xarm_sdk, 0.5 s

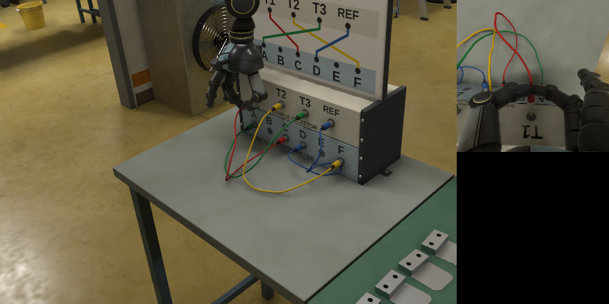R 833 35 136, -10 -1 -99, -16 99 0, 0, tips 0 -15 158, 30 95 176, 0 6 161, -30 94 176. Camera 190 -979 735, 43 74 -52, 83 -55 -10
arm.set_servo_cartesian([833.4, 35.0, 135.7, 179.7, -5.8, -170.5])
arm.set_gripper_position(0)
arm.move_thumb(0.0, -14.5, 158.4)
arm.move_index(30.3, 94.6, 176.3)
arm.move_middle(0.0, 6.2, 161.1)
arm.move_ring(-30.3, 94.3, 176.1)

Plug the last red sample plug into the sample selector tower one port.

arm.set_servo_cartesian([849.0, 41.9, 139.6, 179.7, -5.6, -170.5])
arm.set_gripper_position(2)
arm.move_thumb(0.0, -9.7, 155.5)
arm.move_index(30.3, 95.3, 175.5)
arm.move_middle(0.0, -2.8, 156.2)
arm.move_ring(-30.3, 95.1, 175.7)
